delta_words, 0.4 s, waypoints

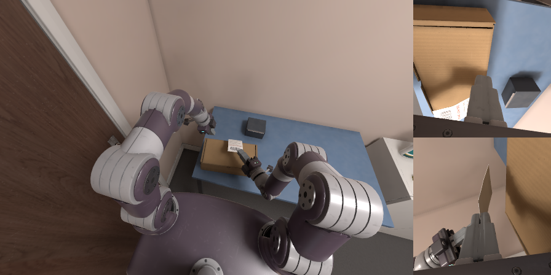R 172 699 389, -41 16 90, -3 98 -18, 0. L 29 671 492, 35 93 12, 25 -21 95, 0. Base. Camera 1683, 0 82 57, 100 0 0

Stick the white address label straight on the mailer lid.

R left 23 down 19 near 16 tipnear 2 open 4 L right 0 open 3 B500500500
